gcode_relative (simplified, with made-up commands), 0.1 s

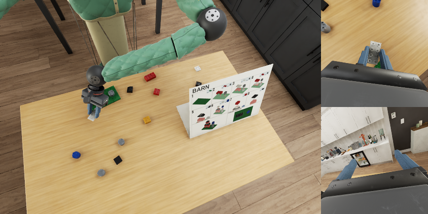R 689 -381 677, 99 15 -7, 14 -98 -14, 110. L 647 -247 68, 37 -42 -83, -76 -66 0, 31. Camera 1038 -110 857, -35 21 -91, 39 92 6

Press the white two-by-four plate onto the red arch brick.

T2 G91 G1 X-9.7 Y3.2 Z1.7 A0.1 B-0.1 C-4.0 S19.3
